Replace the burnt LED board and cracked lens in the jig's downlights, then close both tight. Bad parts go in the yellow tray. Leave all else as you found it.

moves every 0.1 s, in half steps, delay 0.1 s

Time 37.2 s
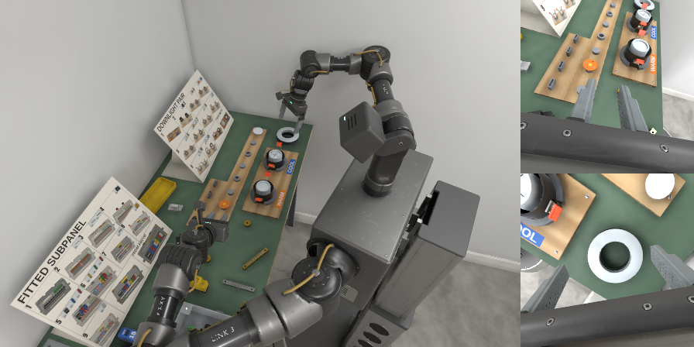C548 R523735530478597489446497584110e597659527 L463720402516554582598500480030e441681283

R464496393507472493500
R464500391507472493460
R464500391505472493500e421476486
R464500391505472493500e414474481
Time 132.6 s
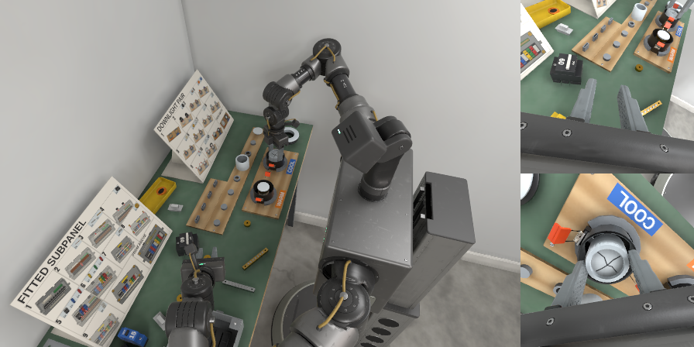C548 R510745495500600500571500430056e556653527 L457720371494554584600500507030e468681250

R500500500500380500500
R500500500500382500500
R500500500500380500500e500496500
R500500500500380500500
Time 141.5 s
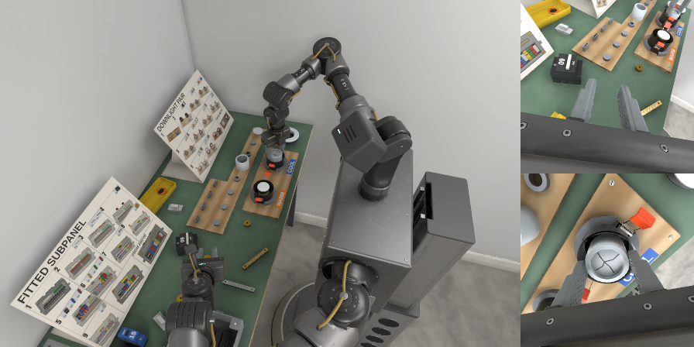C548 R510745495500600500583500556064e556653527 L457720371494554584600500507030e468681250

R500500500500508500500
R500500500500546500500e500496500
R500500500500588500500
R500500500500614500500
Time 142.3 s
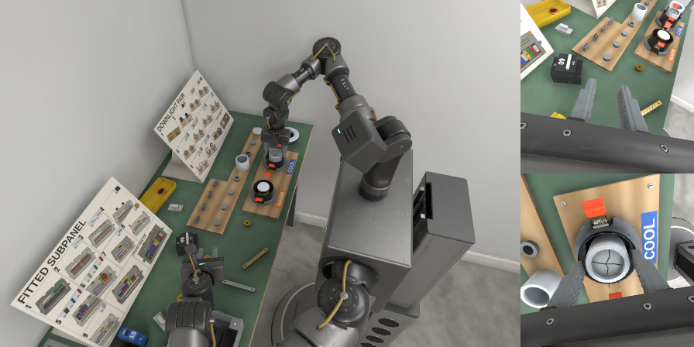C548 R510745495500600500590500457063e556653527 L457720371494554584600500507030e468681250

R500500500500618500500
R500500498500620500500e500500500
R500500498500618500500
R500498500500618500500
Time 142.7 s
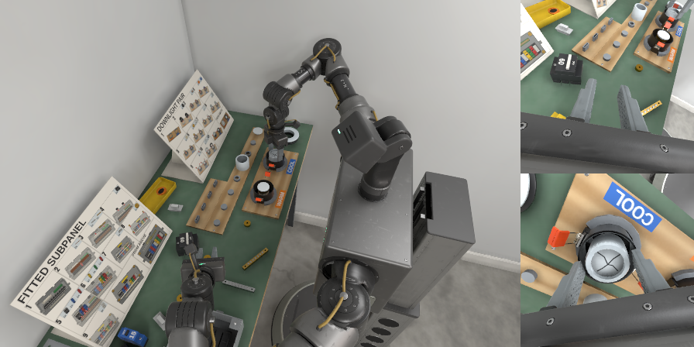C548 R510745495500600500529500404063e556653527 L457720371494554584600500507030e468681250

R502500500500618500500e500500500
R500500500500620500500
R500500500500618500500
R500500500500618500500e500500500
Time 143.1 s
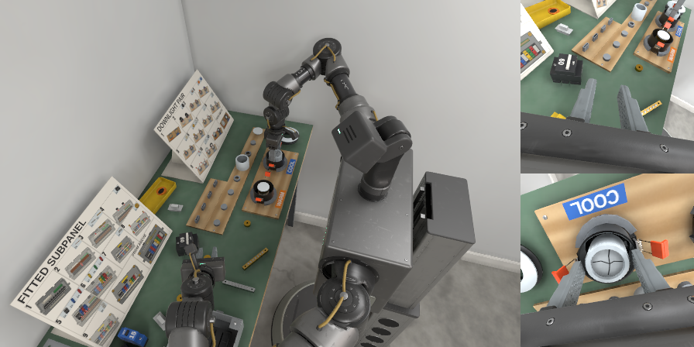C548 R510745495500600500448500415063e556654527 L457720371494554584600500507030e468681250

R500500500500618500500
R500500500500620500500
R500500500500620500500e500500500
R500500500500618500500
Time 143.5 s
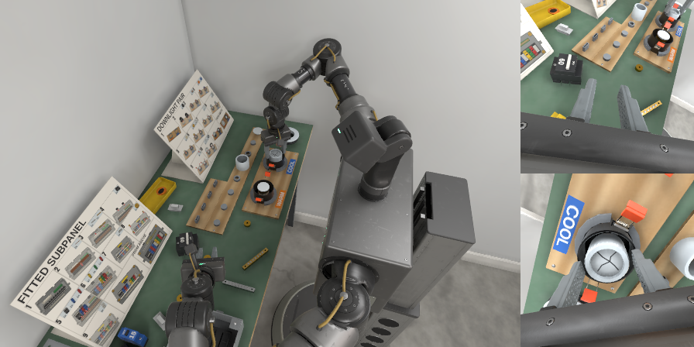C548 R510745495500600500402500481063e556654528 L457720371494554584600500507030e468681250

R500498500500618500500
R500500498500618500500e500500500
R502500500500618500500
R500500500500618500500
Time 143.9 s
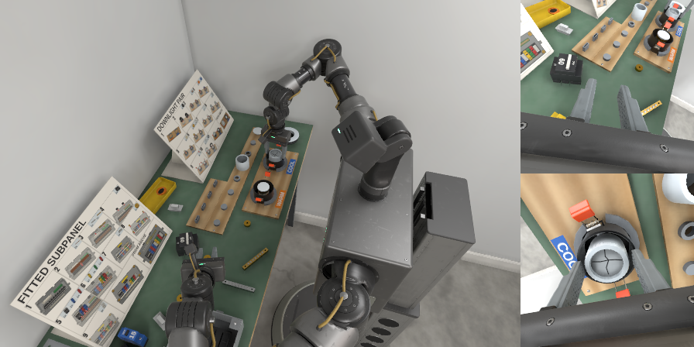C548 R510745495500600500420500559063e556654527 L457720371494554584600500507030e468681250

R500500500500620500500e498500500
R500500500500620500500
R500498500500618500500
R502500500500620500500e500502500
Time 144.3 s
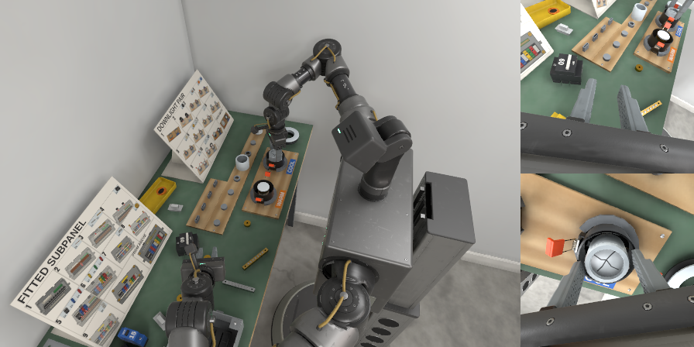C548 R510745495500600500490500599063e556655528 L457720371494554584600500507030e468681250

R500500500500612500500
R500500500500572500500
R500500500500530500500
hold
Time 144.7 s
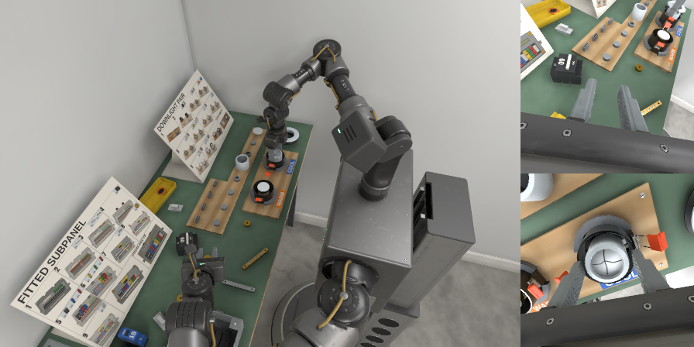C548 R510745495500600501551499586063e556655528 L457720371494554584600500507030e468681250

hold
R500500500498500500460
R500500500500500500460
R500500500500500500460
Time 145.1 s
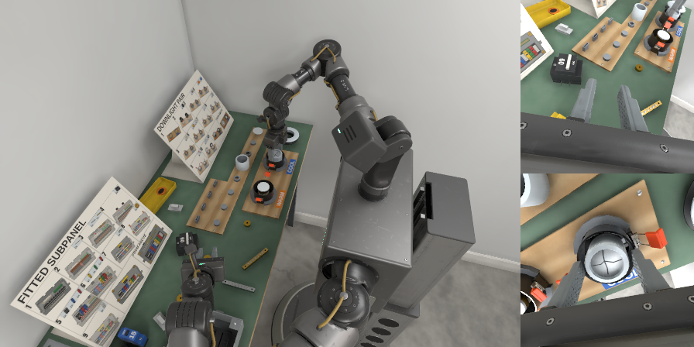C548 R510745495500600500552500586056e556655528 L457720371494554584600500507030e468681250

R500500500500500500490
R500500500500492500490
R500500500500456500490
R500500500500416500500e498494498
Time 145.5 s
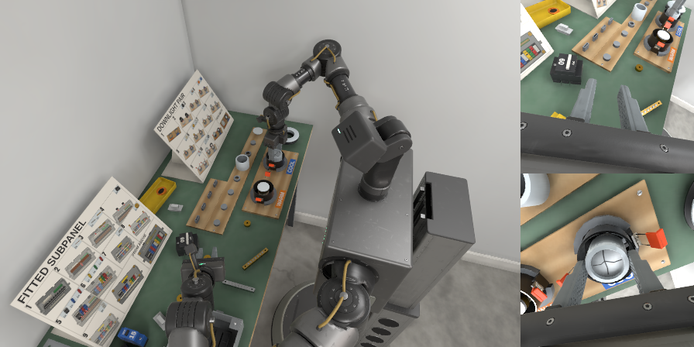C548 R510745495500600500547500588055e556655528 L457720371494554584600500507030e468681250

R500500500500392500500
R500500500500386500500
R500500500500388500500e500498500
R500500500500388500500
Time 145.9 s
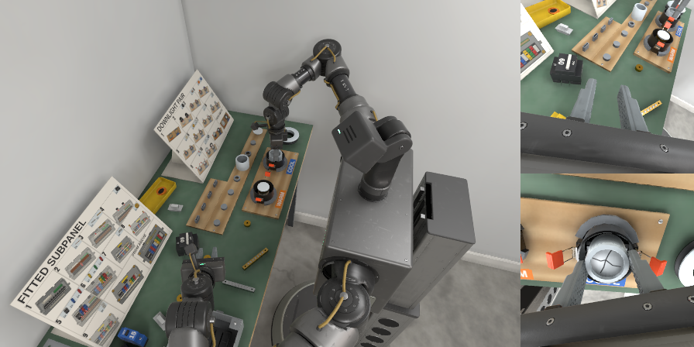C548 R510745495500600500476500597055e556654528 L457720371494554584600500507030e468681250

R500500500500386500500
R500500500500386500500e498498498
R500500500500386500500
R500500500500386500500
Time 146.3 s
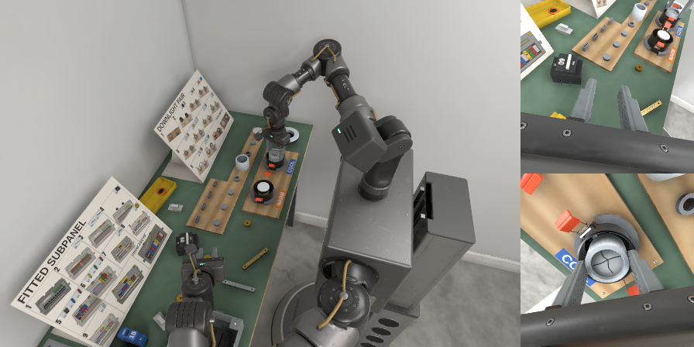C548 R510745495500600500414500551055e556654527 L457720371494554584600500507030e468681250

R500500500500386500500e498494498
R500500500500388500500
R500500500500388500500
R500500500500388500500
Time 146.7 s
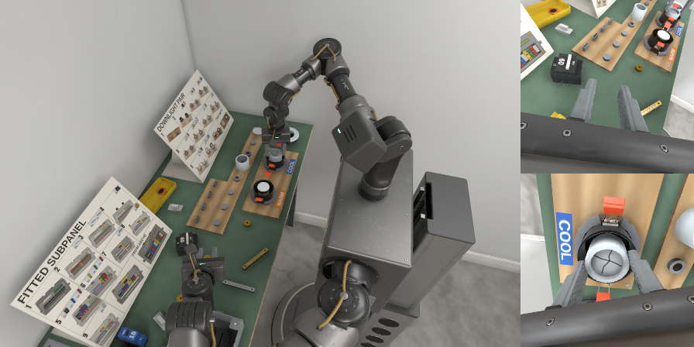C548 R510745495500600500403500474055e556654527 L457720371494554584600500507030e468681250

R500500500500388500500e500496500
R500500500500386500500
R500500500500388500500
R500500500500394500500
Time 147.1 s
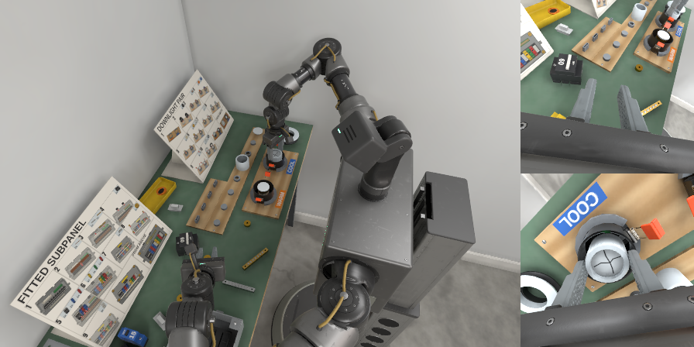C548 R510745495500600500451500413055e556653527 L457720371494554584600500507030e468681250

R500500500500430500500e498494498
hold
hold
hold
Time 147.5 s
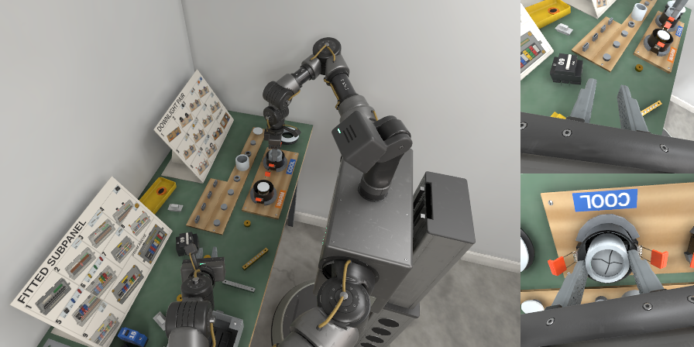C548 R510745495500600500489500401055e556653527 L457720371494554584600500507030e468681250

R500492500
R500484500
R500478500
R502480500
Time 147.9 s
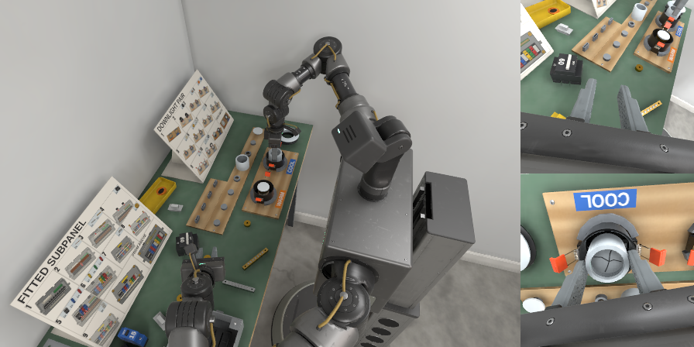C548 R510742495500600500489500401055e557651527 L457720371494554584600500507030e468681250

R500488500
hold
hold
hold
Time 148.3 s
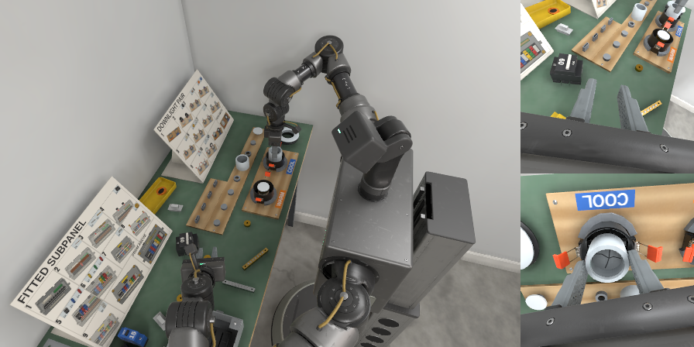C548 R510741495500600500489500401055e557651527 L457720371494554584600500507030e468681250

hold
R502486500
R502472500
R500464500500508500500
R498462500500520500500
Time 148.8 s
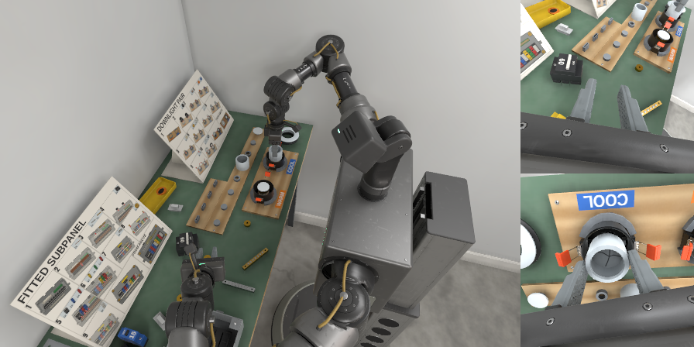C548 R510737495500600500488500401055e558649527 L457720371494554584600500507030e468681250

R487460504500544500500
R474460512500568500500
R456470522500582500500e478476486
R441482529500584500500
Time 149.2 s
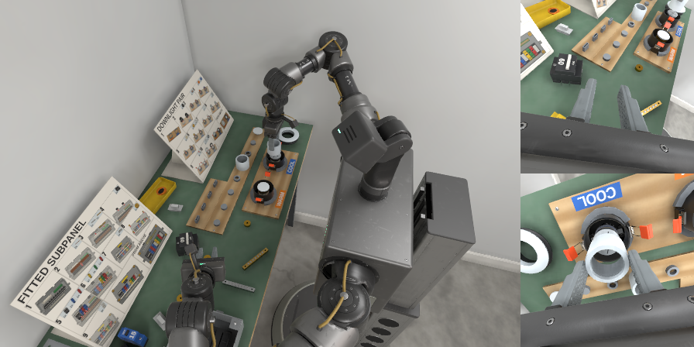C548 R507730497500600500454500411055e557645525 L457720371494554584600500507030e468681250

R432490532502586500500
R435496530502586500500
R441500527500586500500
R447502526500584502500
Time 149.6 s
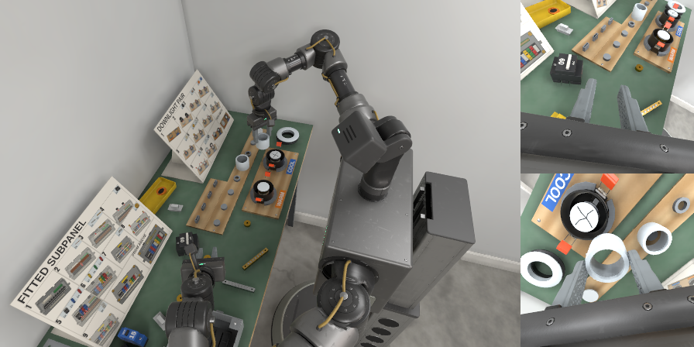C548 R494728503501600500412501453055e548644522 L457720371494554584600500507030e468681250

R454502523502584502500e468498487
R458504520502584500500
R463520517500570500500
R469542515500552500500
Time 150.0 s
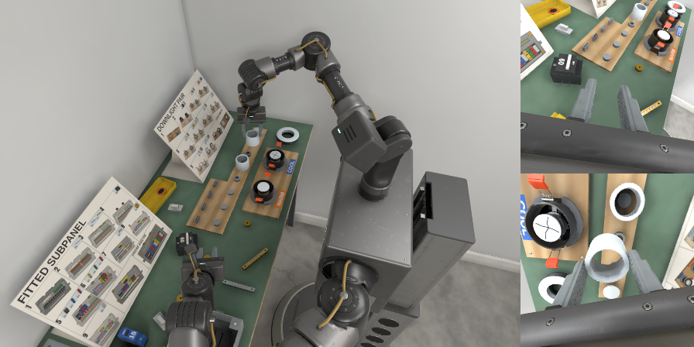C548 R484729508500600500401500510055e541645520 L457720371494554584600500507030e468681250

R478568513500530500500
R487582508
R495574503
R500554500502500502500
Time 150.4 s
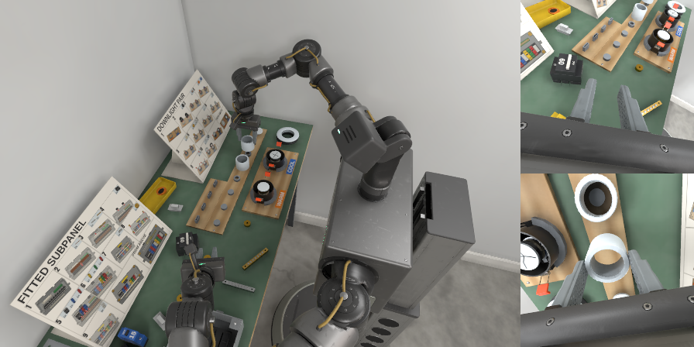C548 R480743510501600500404501528055e536654520 L457720371494554584600500507030e468681250

R500534498
R502526498
hold
hold
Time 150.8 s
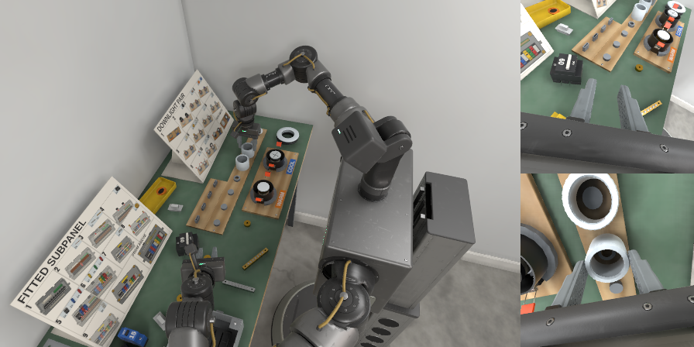C548 R480750510500600501404500528055e535657521 L457720371494554584600500507030e468681250

hold
R502500500500500500510
hold
hold
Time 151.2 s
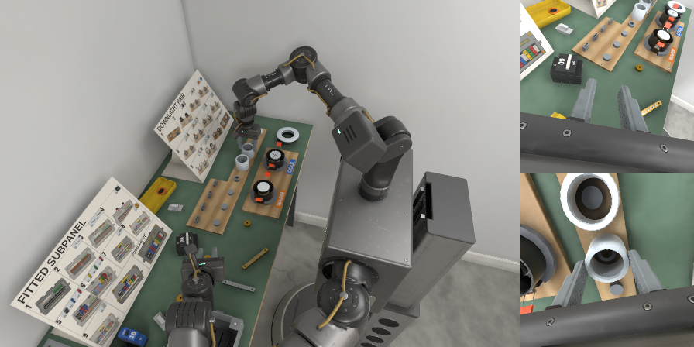C548 R480750510500600500404500528062e536657521 L457720371494554584600500507030e468681250

hold
R500494500
R500480500
R500458498e507472497
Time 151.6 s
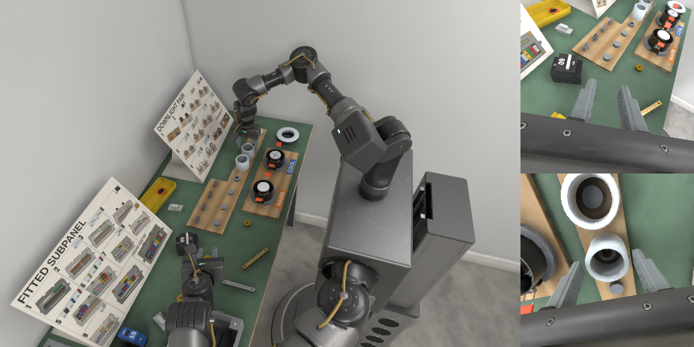C548 R480749510500600500404500528065e536657521 L457720371494554584600500507030e468681250

R505438497e513460496
R520432489
R544440478
R568460468
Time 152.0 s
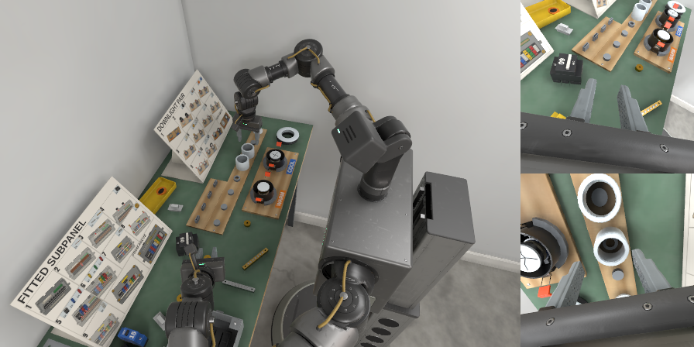C548 R484736508500600501404499528065e541649521 L457720371494554584600500507030e468681250

R585480461
R592496458498500500491
R590500457e558504517
R577502463
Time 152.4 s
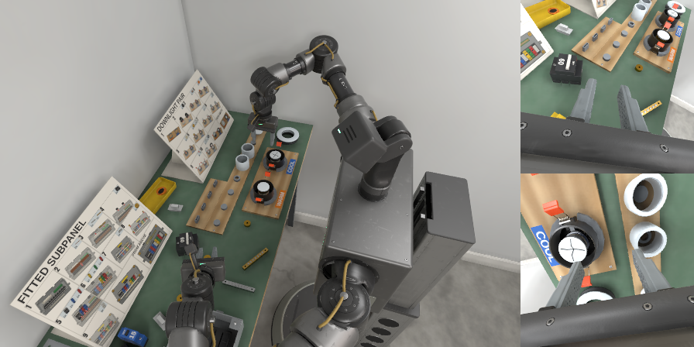C548 R502734499499600500404499528057e554650526 L457720371494554584600500507030e468681250

R557500470500500498500
R537500482
hold
R504502499
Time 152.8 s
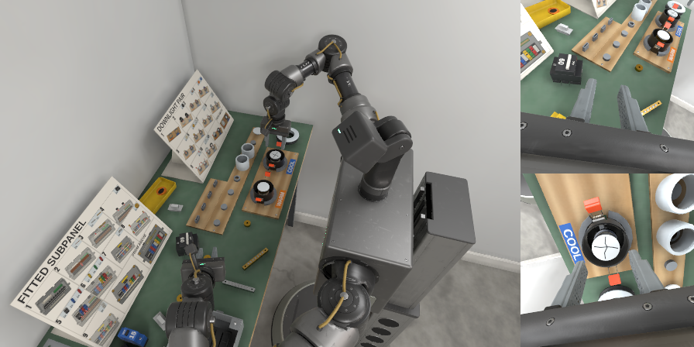C548 R510734495499600501404499528056e559650527 L457720371494554584600500507030e468681250

hold
hold
hold
R500518498
R500538500
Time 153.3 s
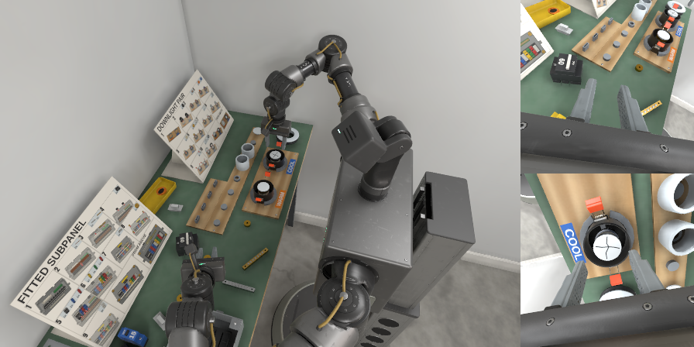C548 R510734495500600500404500528056e559651527 L457720371494554584600500507030e468681250

R500546500
R500542502
R500534500
R500526500
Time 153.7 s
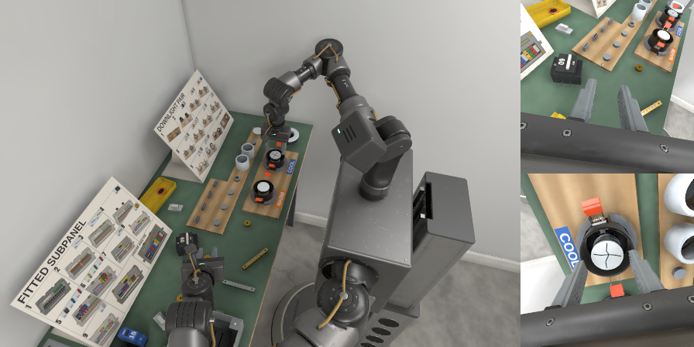C548 R510743495500600500404500528056e557655528 L457720371494554584600500507030e468681250

R500516498
hold
hold
hold
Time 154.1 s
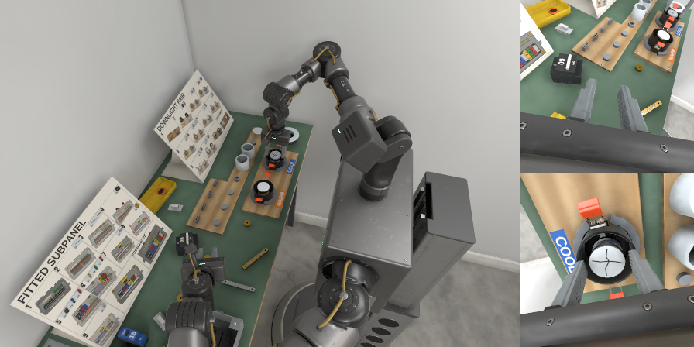C548 R510746495500600500404500528056e556657528 L457720371494554584600500507030e468681250

R502498500500500500497
hold
R500500500
R500500500500500500497
R500500500500500500497
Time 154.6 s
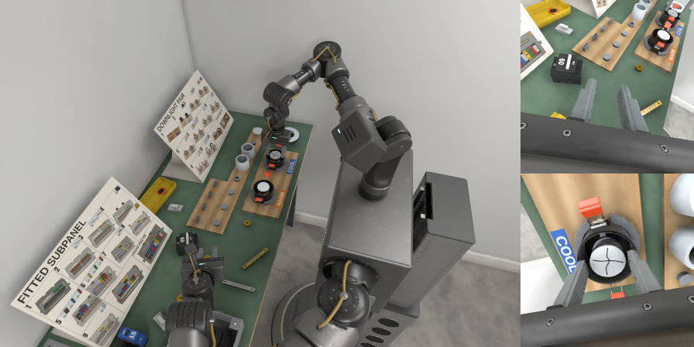C548 R510746495500600500404500528052e556657528 L457720371494554584600500507030e468681250

R500500500
R500500500500500500497
hold
R500500500500500500497
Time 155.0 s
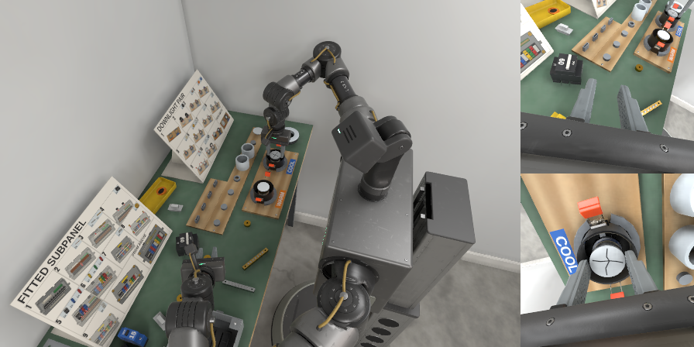C548 R510746495500600500404500528047e556657528 L457720371494554584600500507030e468681250

hold
R500500500500500500497
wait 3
R500490500
R500478500
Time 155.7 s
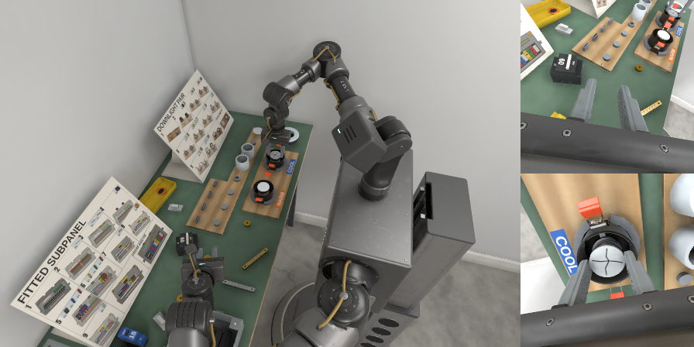C548 R510746495500600500404500528045e556656528 L457720371494554584600500507030e468681250

R500464500
R500456498e509472495
R500458498
R500464498498498500500
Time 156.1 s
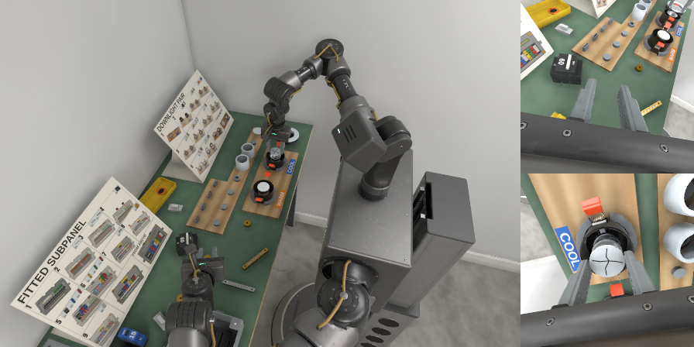C548 R510738495500600500404500528045e558652527 L457720371494554584600500507030e468681250

R500478500
hold
hold
hold
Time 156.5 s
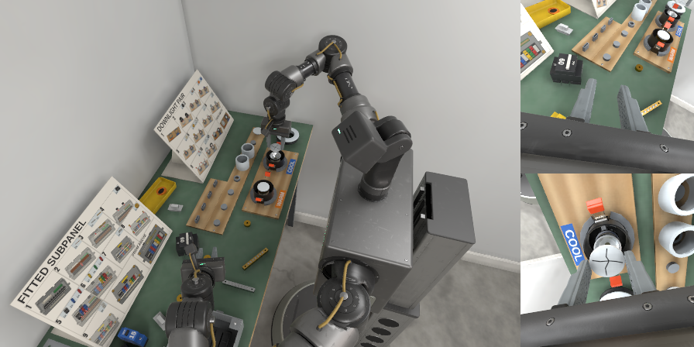C548 R510734495500600499404500528045e559651527 L457720371494554584600500507030e468681250

hold
R478500488504494501500
R453502478508484503500
R426502468511474506500
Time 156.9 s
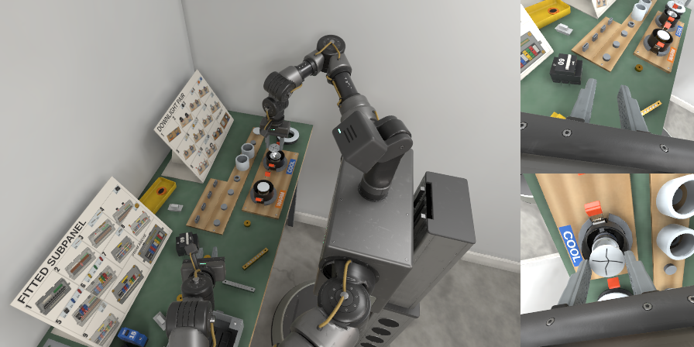C548 R506735493499600502403499523045e553649525 L457719371494555584600500507030e468681250

R409500462513468506500
R398500456515464508500
R396500453517464509500e396476439
R396500453517464509500e403482436
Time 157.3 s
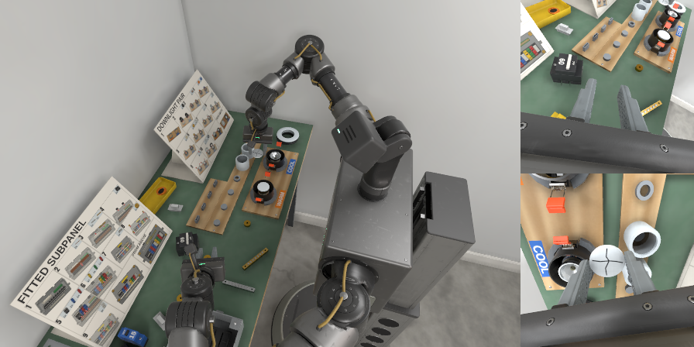C548 R486735485493599511400493499045e533645516 L457720371494554584600500507030e468681250

R396498453515464508500e409486431
R394500453515462508500e416492430
R392500455517462509500e422496429
R392500455517462511500e428500428
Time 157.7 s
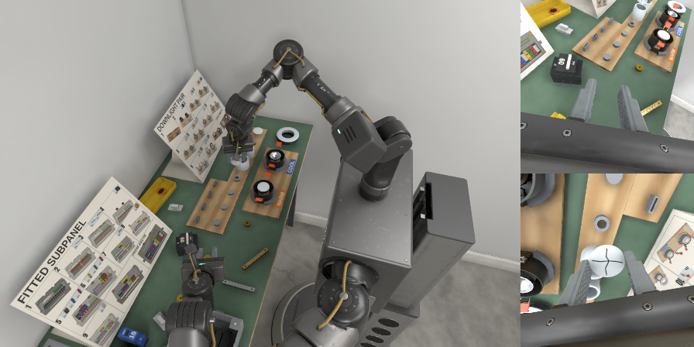C548 R465735476484597519404490472045e515643501 L457720371494554584600500507030e468681250

R394500453515464510500
R394498453515464508500
R394498453517462509500
R392498453517462511500
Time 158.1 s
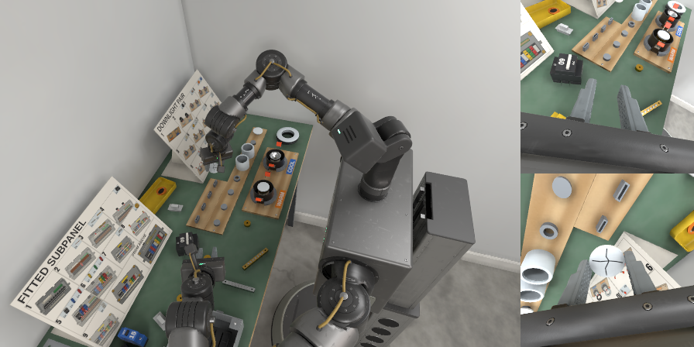C548 R443735466474593524416489448045e502645486 L457720371494554584600500507030e468681250

R394498453517464511500
R394498453517464509500e457512423
R394498453517462509500e460514421
R392498453515462510500
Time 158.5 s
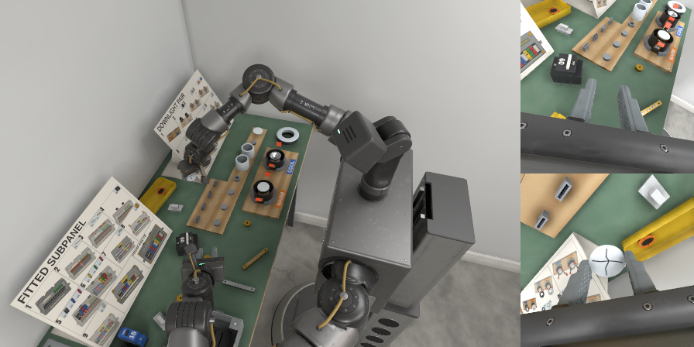C548 R422735456462589526432492427045e493647470 L457720371494554584600500507030e468681250

R392498453515462510497e466536432
R394498455515464510500e468542430
R401498458515466508500e472548431
R420500465513472508500e478546444
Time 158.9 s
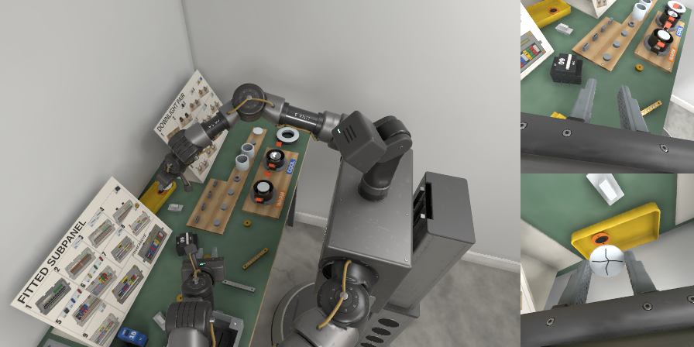C548 R401735446451584523453497412045e486656456 L457720371494554584600500507030e468681250

R443502477509480505500e486540459
R469500489505490505500e493518477
Re499508496
R500498502
